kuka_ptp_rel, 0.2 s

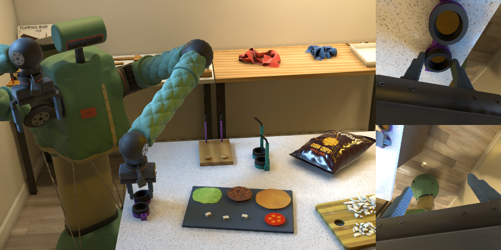R joints 154 58 -126 104 -56 103 -141, 634 -407 324, 0 0 -100, 0 -100 0, 110. L joints 116 3 -116 79 -53 84 28, 768 -174 29, -17 12 -98, -59 -81 0, 52. Torso joints 497. Base. Camera 1962 -821 936, -73 52 -44, 60 80 -6

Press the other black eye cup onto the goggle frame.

L: PTP_REL {A1 0.04, A2 0.05, A3 0.00, A4 0.13, A5 0.00, A6 -0.03, A7 0.05}
L: GRIP(66.7)
